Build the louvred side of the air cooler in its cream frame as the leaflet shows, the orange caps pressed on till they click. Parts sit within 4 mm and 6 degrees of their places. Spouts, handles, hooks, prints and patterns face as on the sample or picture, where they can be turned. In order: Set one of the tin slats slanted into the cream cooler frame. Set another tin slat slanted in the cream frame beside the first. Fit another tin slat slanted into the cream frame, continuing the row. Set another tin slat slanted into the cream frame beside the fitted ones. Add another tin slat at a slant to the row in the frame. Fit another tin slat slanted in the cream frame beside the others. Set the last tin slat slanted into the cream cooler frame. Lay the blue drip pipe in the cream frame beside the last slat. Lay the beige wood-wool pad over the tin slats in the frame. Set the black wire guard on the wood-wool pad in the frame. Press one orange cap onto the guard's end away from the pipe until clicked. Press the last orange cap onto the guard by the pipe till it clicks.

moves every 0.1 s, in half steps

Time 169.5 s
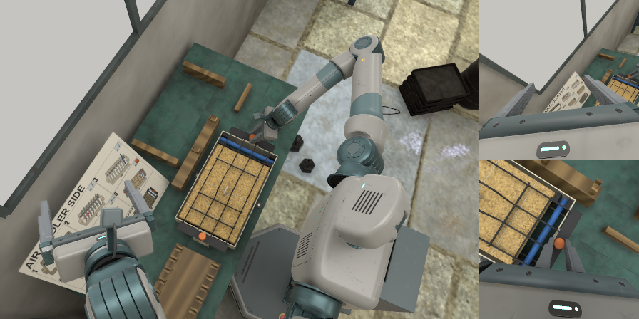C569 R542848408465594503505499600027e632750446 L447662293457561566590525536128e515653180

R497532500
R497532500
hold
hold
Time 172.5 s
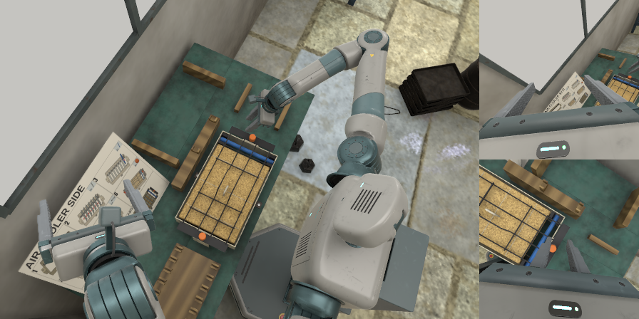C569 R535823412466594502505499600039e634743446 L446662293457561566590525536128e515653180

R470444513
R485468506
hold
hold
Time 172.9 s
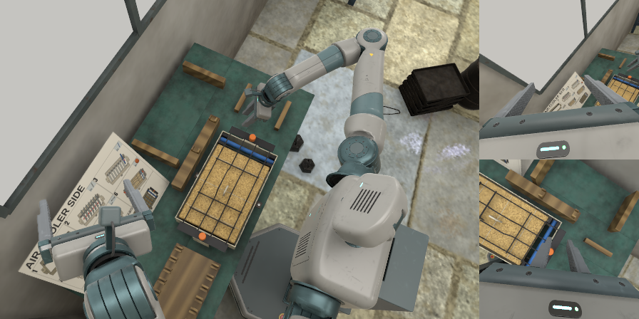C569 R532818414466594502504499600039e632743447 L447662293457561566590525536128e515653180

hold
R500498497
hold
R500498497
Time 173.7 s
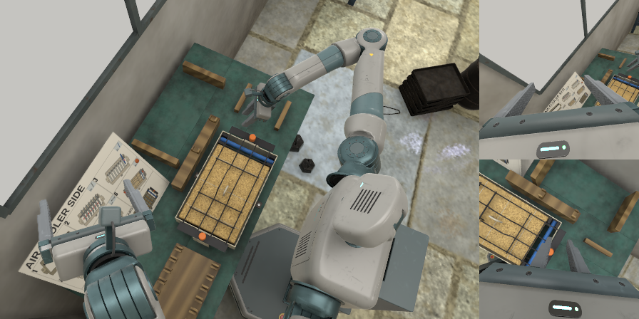C569 R532818414466594502504499600039e632743447 L447662293457561566590525536128e515653180

hold
hold
hold
hold
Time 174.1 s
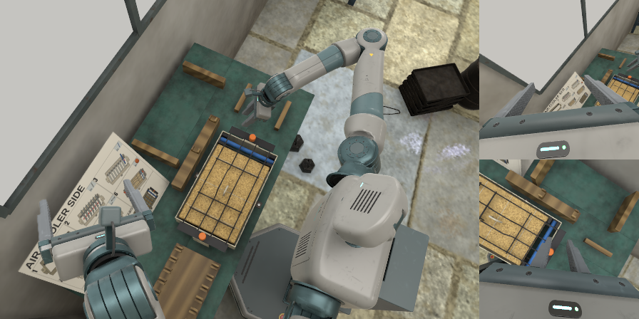C569 R532818414466594502504499600039e631743447 L447662293457561566590525536128e515653180

done
